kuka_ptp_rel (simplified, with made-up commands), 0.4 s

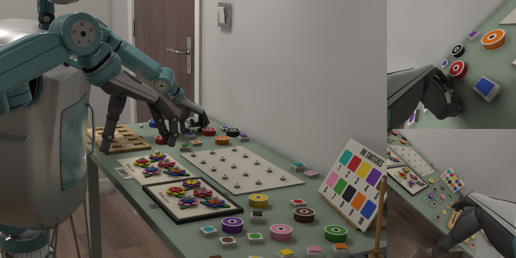R joints 110 98 -70 136 -76 74 -168, 361 -324 263, 0 0 -100, 86 50 0, 96, tips 15 -12 123, 21 106 124, 4 106 125. L joints 76 103 -102 91 67 -20 40, 359 663 -3, 0 0 -100, -86 -50 0, 13, tips 17 -27 107, 17 -66 108, 7 -43 74. Torso joints 245. Base. Camera 562 -1302 564, -10 96 -27, 99 10 0

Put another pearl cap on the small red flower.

L: GRIP(2.9)
L: SET_thumb({thumb_x 0.0, thumb_y -6.7, thumb_z 0.3})
L: SET_index({index_x 1.4, index_y 8.4, index_z 0.2})
